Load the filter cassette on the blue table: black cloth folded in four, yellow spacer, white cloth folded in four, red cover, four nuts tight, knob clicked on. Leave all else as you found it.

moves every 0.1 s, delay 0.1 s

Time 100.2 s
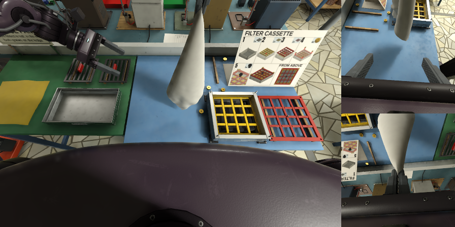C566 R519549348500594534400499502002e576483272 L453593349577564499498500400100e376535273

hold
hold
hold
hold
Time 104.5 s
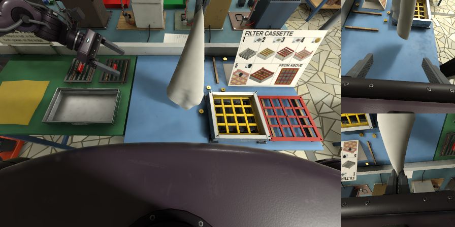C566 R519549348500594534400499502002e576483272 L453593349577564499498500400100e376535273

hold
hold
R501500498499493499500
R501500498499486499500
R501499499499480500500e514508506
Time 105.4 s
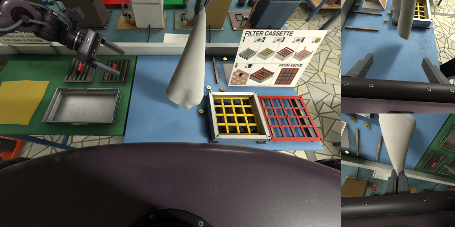C566 R518549348486594530410500457002e583486272 L453593349577564499498500400100e376535273

R499500499500469500500 L502500498500500500460
R500500499500469500500 L512501497500498499460
R500499498500469500500 L524502496500496498460
R500499498500468501500 L539504494501494497500
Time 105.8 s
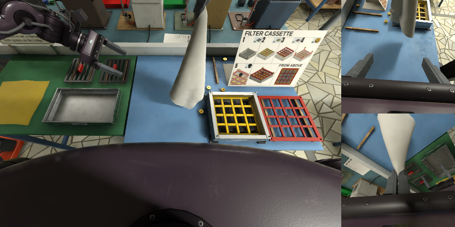C566 R518549348474595520439500421002e587490274 L456594348577563500500500400100e376536273

R501500498500468500500e494503510 L549506492501493497460
R501499498500469500500 L553507492500493496460
R500500499500469500500 L553509495500493496470
R499500499500469500500 L546513497501495497500e513505522
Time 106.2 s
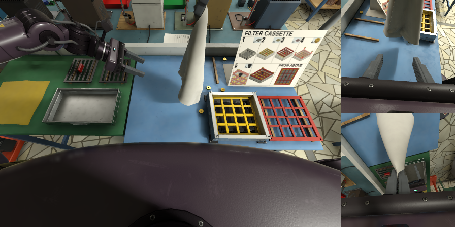C566 R517549348468594505483500402002e585490277 L476597346580560508510500401060e376540276

R499499499500469500500 L538515499501497498500e513502523
R499499498500468500500 L528514501
R499499498500469500500 L521513501
R500500498500472501500 L512507500
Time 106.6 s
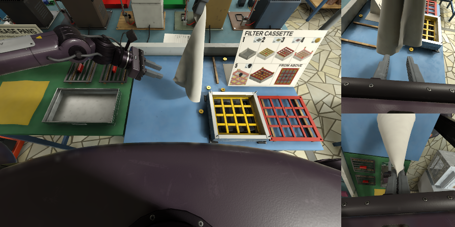C566 R517549347469594489530499405002e576487278 L491603346581558511514500401034e381541284

R500499498500475501500
R500499498500481501500
R500499498500487501500
R501500498500493500500
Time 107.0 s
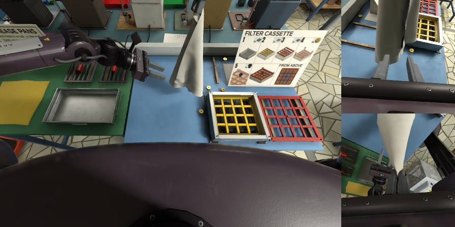C566 R516549347473594479560500420002e567485279 L493604346581558512514500401034e383542286

hold
hold
hold
hold
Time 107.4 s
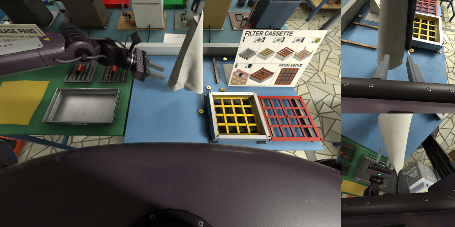C566 R516549347474594478563499422002e565485279 L493604346581558512514500401034e383542286

hold
L502500499
hold
L502499499
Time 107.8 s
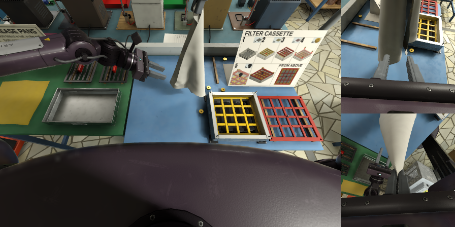C566 R516549347474594478563499422002e565485279 L494605346581558512514500401034e383542287

hold
hold
hold
hold
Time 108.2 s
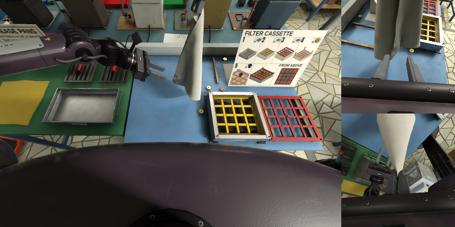C566 R516549347474594478563499422002e565485279 L494604346581558512514500401034e383542287

hold
hold
hold
hold
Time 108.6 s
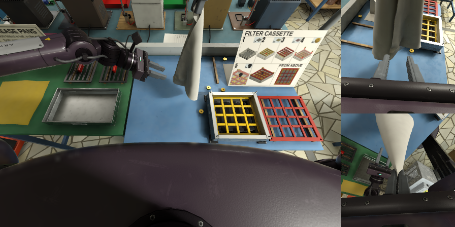C566 R516549347474594478563499422002e565485279 L494604346581558512514500401034e383542287

hold
hold
hold
hold
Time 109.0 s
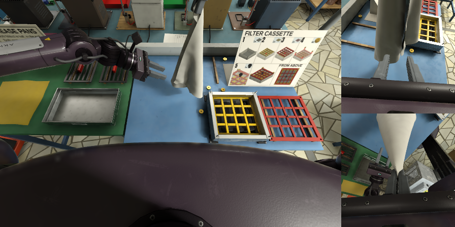C566 R516549347474594478563499422002e565485279 L494604346581558512514500401034e383542287

hold
hold
hold
hold
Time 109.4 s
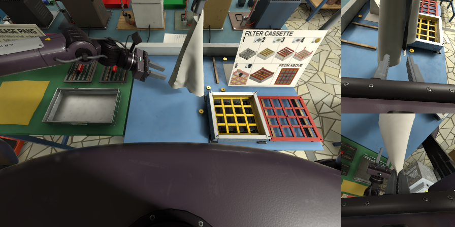C566 R516549347474594478563499422002e565485279 L494604346581558512514500401034e383542287

hold
hold
hold
hold
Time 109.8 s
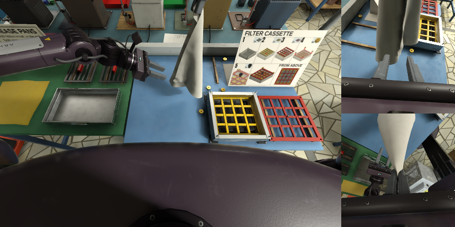C566 R516549347474594478563499422002e565485279 L494604346581558512514500401034e383542287

hold
hold
hold
hold
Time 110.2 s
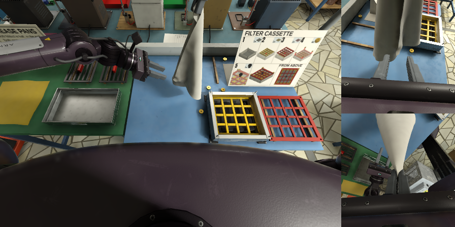C566 R516549347474594478563499422002e565485279 L494604346581558512514500401034e383542287

hold
hold
hold
hold
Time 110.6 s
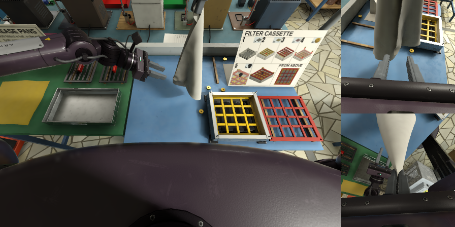C566 R516549347474594478563499422002e565485279 L494604346581558512514500401034e383542287

hold
hold
hold
hold
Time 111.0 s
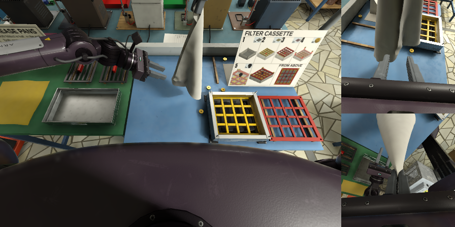C566 R516549347474594478563499422002e565485279 L494604346581558512514500401034e383542287

hold
hold
hold
hold
